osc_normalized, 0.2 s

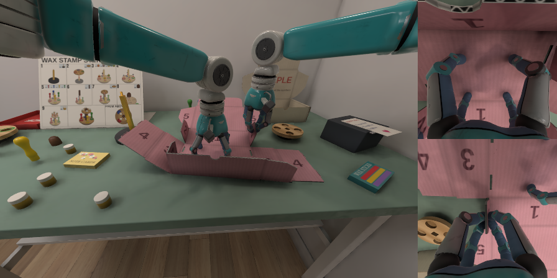R 558 -169 914, 7 -1 -100, 80 60 5, 4, tips 0 -9 122, 8 0 123, 0 8 122, -8 0 123. L 497 -30 865, 1 0 -100, -60 80 -1, 95, tips 0 54 123, 54 0 123, 0 -55 123, -54 0 123. Base. Head -3 30. Camera 164 -4 1107, 87 -5 -50, -5 -100 0

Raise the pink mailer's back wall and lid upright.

[-0.086, 0.023, 0.008, -0.018, -0.050, 0.010, 1.00, 0.000, 0.000, 0.000, 0.000, 0.000, 0.000, 0.000, 0.000, 0.000, 0.000, 0.000, 0.000, 0.000, 0.000, 0.000, 0.000, 0.000, 0.000, -0.50, 0.000, 0.000, 0.000, 0.000, 0.000, 0.000, 0.000, 0.000, 0.000, 0.000, 0.000, 0.000, 0.000, 0.000, 0.000, 0.000, 0.000]
